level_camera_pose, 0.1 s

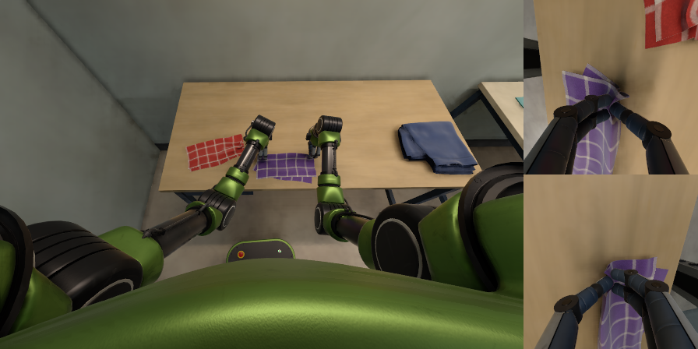R 243 796 481, 0 97 -23, 14 -22 -96, 0, tips 0 -6 146, 12 8 146, -12 7 147. L 4 796 475, 1 97 -23, -4 23 97, 0, tips 0 8 145, 12 -7 146, -12 -7 145. Base. Camera 1661, 0 91 42, 100 0 0
R561699370500597477514478404000t500500500i500500500m500500500 L501699369501597477496523597000t500500500i500500500m500500500 B500500500

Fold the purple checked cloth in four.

R559700375500596473514473405000t500516491i500488495m500486494 L499700374501596473496527596000t500487494i500510495m500509496
